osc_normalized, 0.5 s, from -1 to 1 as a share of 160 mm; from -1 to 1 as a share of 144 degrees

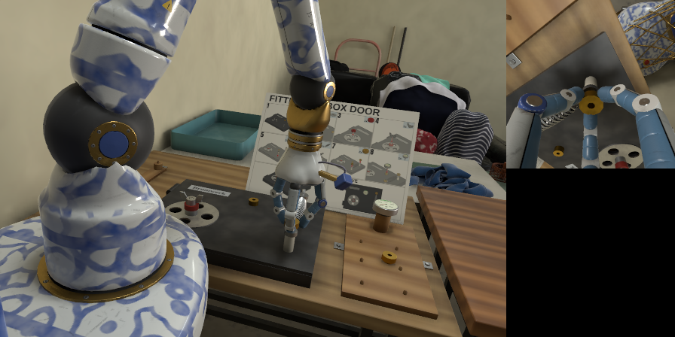R 336 -197 86, 0 0 -100, -47 88 0, 22, tips 0 -17 146, 15 9 146, -18 10 146. Camera -272 -256 414, 91 22 -35, 27 -96 9

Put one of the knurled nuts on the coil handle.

[-0.014, 0.011, -0.001, 0.000, -0.001, -0.430, 0.90, 0.000, 0.000, 0.000, 0.000, 0.000, 0.000, 0.000, 0.000, 0.000]
